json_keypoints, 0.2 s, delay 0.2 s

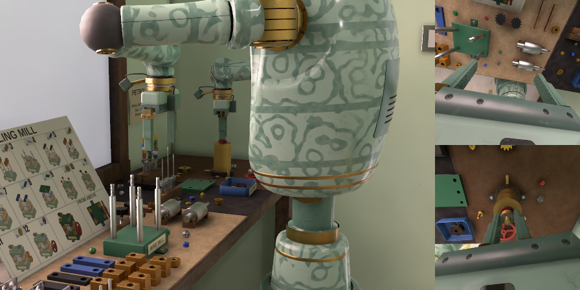R 419 -479 136, -1 0 -100, 25 -97 0, 25. L 346 118 220, 1 1 -100, 2 -100 -1, 110. Base. Camera -320 1424 491, 36 -91 -19, -93 -37 1
{"right": {"points": [420.3, -478.4, 255.6, 413.4, -456.8, 135.6, 424.6, -500.2, 135.5]}, "left": {"points": [344.7, 116.8, 340.5, 346.7, 52.8, 219.9, 344.4, 182.7, 221.0]}, "base": [0.0, 0.0, 0.000]}

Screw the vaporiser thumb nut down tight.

{"right": {"points": [421.2, -477.6, 256.0, 426.3, -469.8, 135.9, 414.0, -486.0, 136.1]}, "left": {"points": [344.9, 116.9, 340.4, 346.8, 52.9, 219.9, 344.6, 182.8, 220.9]}, "base": [0.1, 0.1, 0.000]}
